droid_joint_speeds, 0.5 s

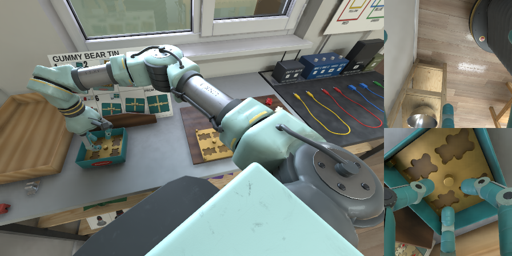R joints 91 4 -95 71 -120 104 122, 545 28 67, -1 -1 -100, -4 100 -1, 38, tips 0 -27 147, 23 13 147, -23 13 147. L joints 36 117 -33 139 -99 93 -69, 223 431 168, 0 0 -100, 30 -95 0, 142, tips 0 82 147, 71 -41 147, -71 -41 147. Torso joints 355. Base. Head -37 50. Camera 86 -43 525, 51 -39 -77, -61 -80 0

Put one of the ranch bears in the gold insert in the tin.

[0.01, 0.67, 0.18, 0.81, -0.12, -0.01, 0.72, 0.63, 0.000, -0.003, 0.000, 0.003, 0.002, 0.000, -0.003, 0.001, 0.001, 0.00, 0.00, 0.00, 0.00, 0.00, 0.00, 0.00, 0.00, 0.000, 0.000, 0.000, 0.000, 0.000, 0.000, 0.000, 0.000, 0.000, 0.000, 0.000, 0.000, 0.000, 0.00, 0.00]
